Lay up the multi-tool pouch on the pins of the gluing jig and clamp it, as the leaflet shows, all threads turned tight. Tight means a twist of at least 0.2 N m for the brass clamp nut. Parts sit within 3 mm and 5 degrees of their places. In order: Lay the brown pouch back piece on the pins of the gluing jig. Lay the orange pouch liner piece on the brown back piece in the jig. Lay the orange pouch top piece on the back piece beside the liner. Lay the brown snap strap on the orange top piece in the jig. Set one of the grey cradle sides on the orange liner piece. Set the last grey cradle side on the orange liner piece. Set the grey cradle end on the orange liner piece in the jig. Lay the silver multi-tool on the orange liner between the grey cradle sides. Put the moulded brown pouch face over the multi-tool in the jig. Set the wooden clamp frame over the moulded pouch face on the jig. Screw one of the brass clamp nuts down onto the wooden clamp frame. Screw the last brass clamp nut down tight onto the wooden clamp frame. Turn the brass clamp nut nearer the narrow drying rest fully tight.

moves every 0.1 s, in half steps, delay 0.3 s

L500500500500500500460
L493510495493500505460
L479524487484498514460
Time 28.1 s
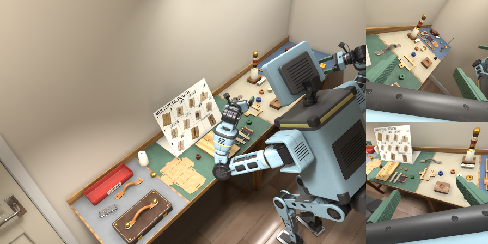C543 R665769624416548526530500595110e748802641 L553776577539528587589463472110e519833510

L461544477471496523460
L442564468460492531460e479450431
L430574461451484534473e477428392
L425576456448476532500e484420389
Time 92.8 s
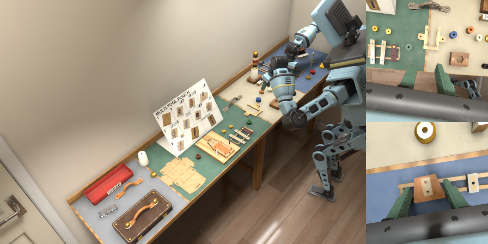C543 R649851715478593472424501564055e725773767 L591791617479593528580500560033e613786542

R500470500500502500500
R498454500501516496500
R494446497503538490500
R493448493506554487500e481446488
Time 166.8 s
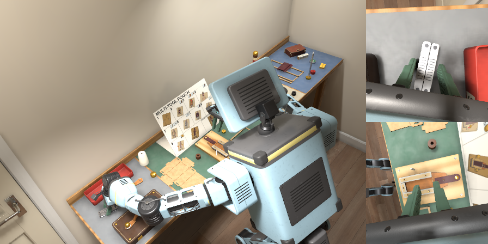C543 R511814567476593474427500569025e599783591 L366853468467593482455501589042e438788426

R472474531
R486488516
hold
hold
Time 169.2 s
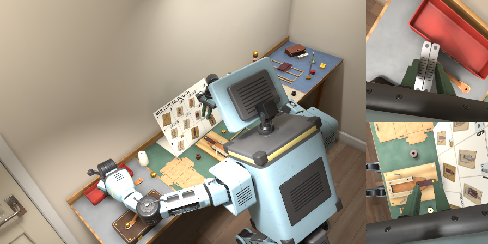C543 R501805578475593473427500569025e589776587 L372830485474595515546498589032e439780421

L517486544505540507500
L512490532503522504500
L506494517502508502500
hold
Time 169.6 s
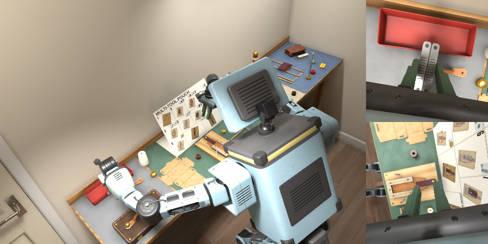C543 R501805578475593473427500569025e589776587 L376827497480593531581498558032e438781423

hold
hold
hold
B500498500
B500496501
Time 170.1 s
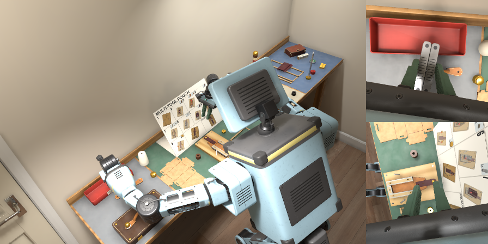C543 R501805578475593473427500569025e589776587 L377827499480592533583499555032e438781424

R502500500 B500494501
B499492501
B499490501
B499488502
B499486502
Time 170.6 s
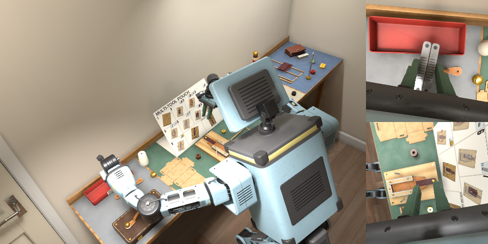C543 R502805578475593473427500568025e591776589 L378827500480592532583499556032e440781425

B499484502
B499483503
B499481503
B499479503
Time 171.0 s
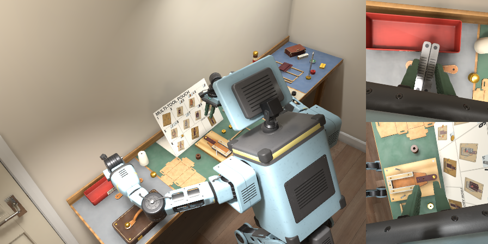C543 R506805580475593473427500568025e594776591 L382827501480592532583499556032e444781426

B499477503
B498476504
B498474504
B498472504
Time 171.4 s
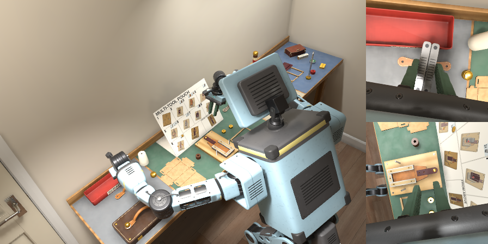C543 R513805584475593473426500567025e602776596 L390827504479592532582499557032e454781430

B498471505
B498470505
B499468505
B498467505
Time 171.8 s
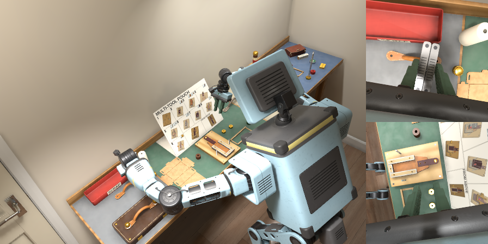C543 R522805589475593472425500566025e611776603 L400827507479592532582499558032e465781434

B498466505
B498465505
B498464505
B498463506
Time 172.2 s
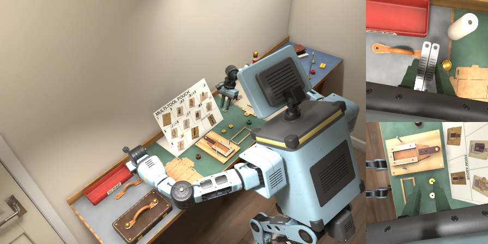C543 R532805596476593472424500565025e621776610 L411827512478592532581499559032e477781440

B498462506
B497462506
B497461506
B498461506
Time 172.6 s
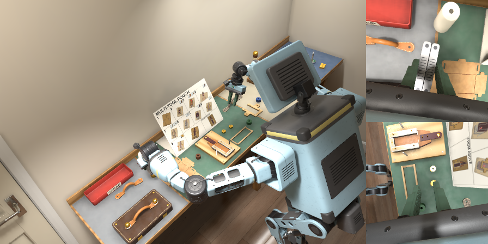C543 R543805603476593472423500564025e632776619 L424827517478592531580499560032e492781446

B498460506
B498460506
B497459506
B497459506
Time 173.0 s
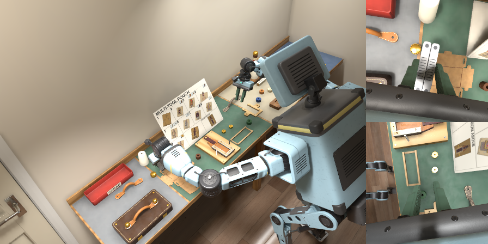C543 R556805611477593471422500563025e644776629 L438827523477592531579499562032e507781453

B497460506
L500498500 B498460506
B498460506
B498460506
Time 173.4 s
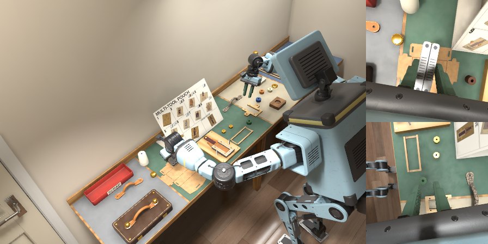C543 R569805619477593471421500561025e657776639 L453827529477592530577499563032e523781461

B498460506
B497461506
B497462506
B498462506
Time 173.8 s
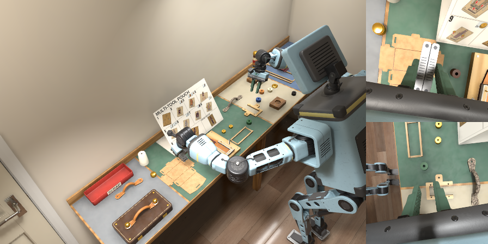C543 R581805628478593470420500560025e669776649 L466827536476592530576499565032e538781469

B498463506
B498464505
B498465505
B498466505
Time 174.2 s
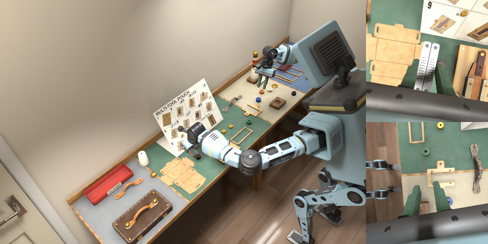C543 R592805636478593470419500558025e680776659 L480827542476592530575499566032e552781476

B498467505
B498468505
B498469505
B498471504
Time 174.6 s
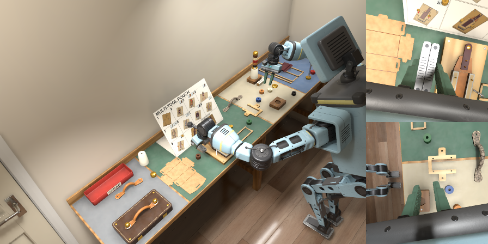C543 R601805643479593470418500557025e687776666 L490827547475592529574499567032e562781482

B498473504
B498474504
B499475504
B499477503
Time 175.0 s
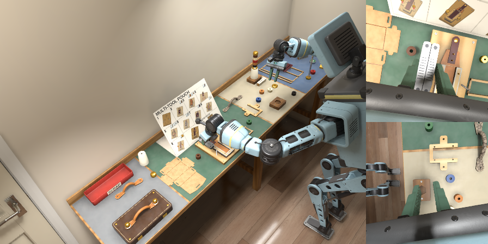C543 R611805651479593469417500556025e696776675 L501827553475592529573499568032e573781489

B499479503
B499481503
B499483503
B499484503
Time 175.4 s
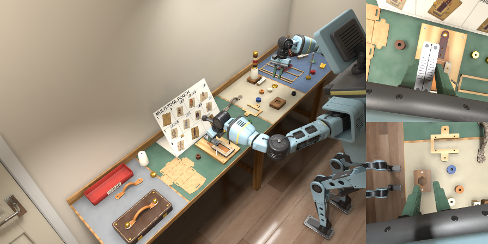C543 R619805657480593469416500555025e705776683 L510827558474592528572499569032e584781495

B499486502
B499488502
B499490501
B499492501
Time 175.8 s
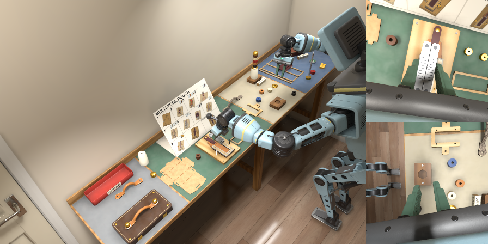C543 R623805661480593469416500554025e708776686 L515827561474592528572499570032e589781498

B500494501
B500496501
hold
hold
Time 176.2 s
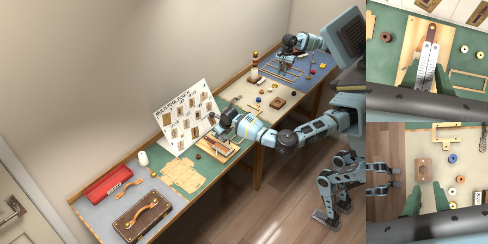C543 R626805663480593469416500554025e711776690 L519827563474592528571499570032e593781501

L500500498
L507510491
L514522484
L514540484500502500500
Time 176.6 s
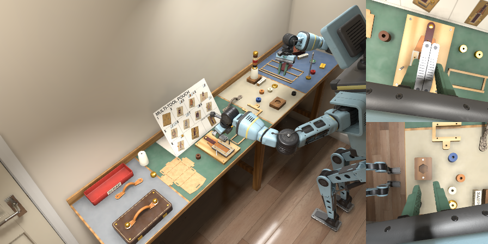C543 R627805664480593469416500554025e711776690 L519827563474592528571499570032e594781501

L509552489
L505550495
L502536498
L500518500
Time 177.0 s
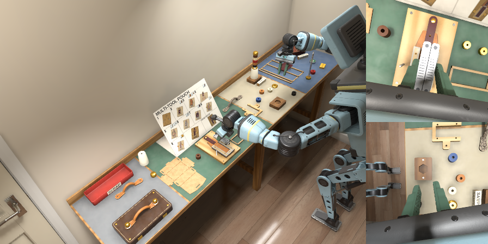C543 R627805664480593469416500554025e711776690 L522833560474592528572499569032e596782497

hold
hold
hold
hold
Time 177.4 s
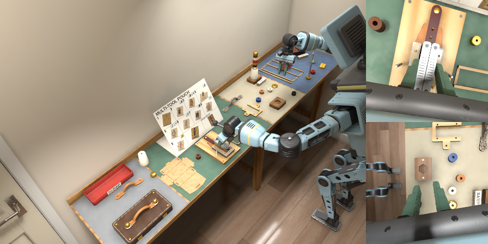C543 R627805664480593469416500554025e711776690 L522840560474592528572499569032e596783497

hold
L498500502501500504500
L494502503
L496506501
L500508502500500502500
L500510500
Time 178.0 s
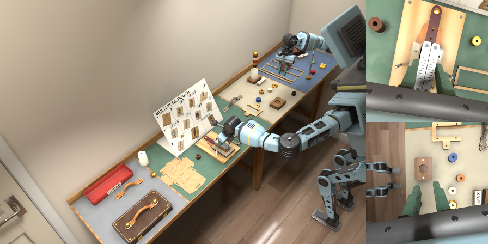C543 R627805664480593469416500554025e711776690 L521840560473592529572499569032e596784497

L500510500
L500510500
L500510500
L500510500
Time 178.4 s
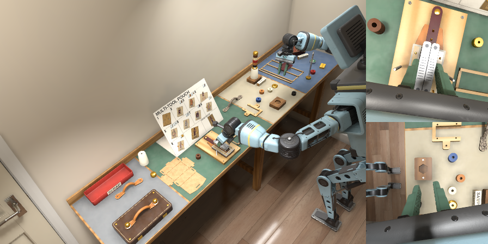C543 R627805664480593469416500554025e711776690 L521842560472592529572500569032e596784497

L502510500
L502508498
hold
hold
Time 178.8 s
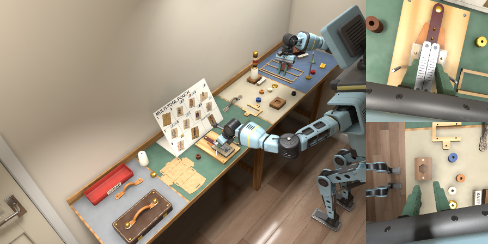C543 R627805664480593469416500554025e711776690 L521845561472592529572500569032e596785497

L500500500500500500510
L500500500500500500509
hold
L500500500
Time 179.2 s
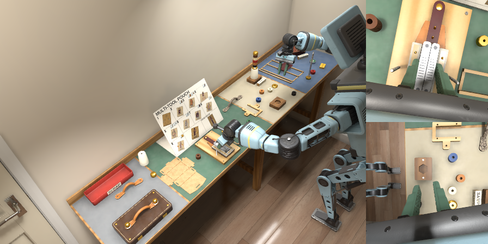C543 R627805664480593469416500554025e711776690 L521846560472592529572500569032e596785497

hold
L500488500
L500470500
L507452505
L519440512
